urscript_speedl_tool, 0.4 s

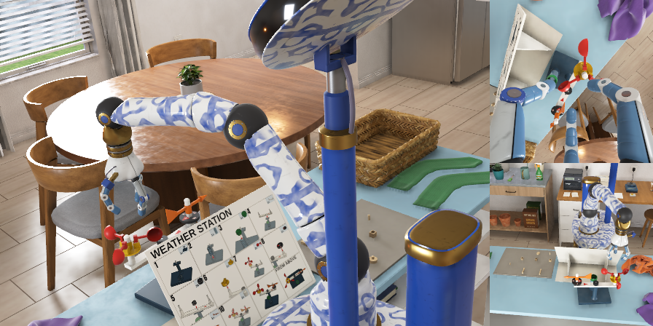R -350 725 1317, -1 100 5, -72 -4 69, 58, tips 0 -37 147, 32 18 146, -32 19 147. Base. Camera 1048, -4 43 90, 100 10 0

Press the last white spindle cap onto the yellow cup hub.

halt
